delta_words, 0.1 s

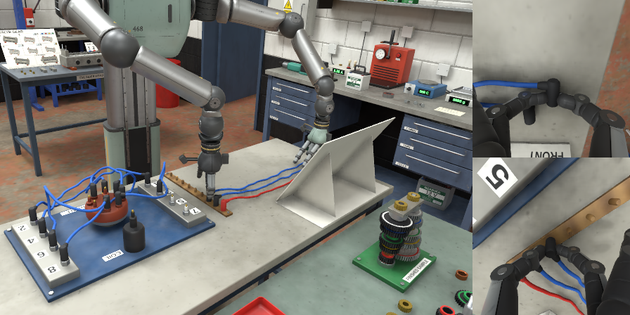R -50 630 1117, 0 100 1, -18 -1 98, 10, tips 0 -16 144, 23 99 133, 0 12 146, -23 98 133. L 370 664 1484, 0 100 -1, 78 1 63, 11, tips 0 17 130, 23 -103 129, 0 -11 132, -23 -102 129. Base. Camera 672, 2 41 91, 100 -6 0

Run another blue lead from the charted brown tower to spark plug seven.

R up 6 tipaway 0 close 10t500522488i500494505m500466479r500494505 L up 5 close 11t500491494i500506505m500515490r500506505 B500500500
